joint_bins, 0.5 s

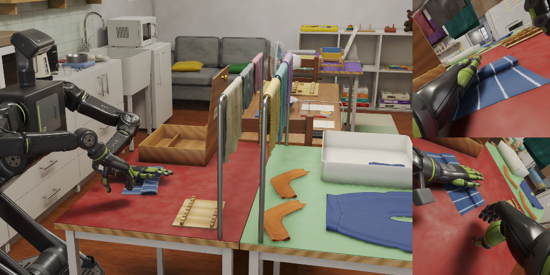R joints 97 66 -102 113 -95 48 -171, 471 -226 834, 0 0 -100, 76 65 0, 50, tips 15 14 125, 21 79 126, 4 80 125, -12 80 122, -27 82 109. L joints 67 8 -102 98 -5 -92 115, 523 -55 749, 56 -11 -82, -82 -20 -53, 30, tips 55 -104 74, 27 -143 97, 4 -154 102, -18 -145 97, -40 -123 85. Torso joints 288. Base. Camera 1137 -1747 1527, -22 93 -30, 97 22 -1

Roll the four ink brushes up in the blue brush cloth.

128 128 128 128 128 128 128 134 128 128 128 128 128 128 128 128 128 128 128 128 128 128 128 125 128 127 124 125 130 130 79 128 128 128 128 128 128 128 128 128 128 128 128 128 128 128 128 128 128 128
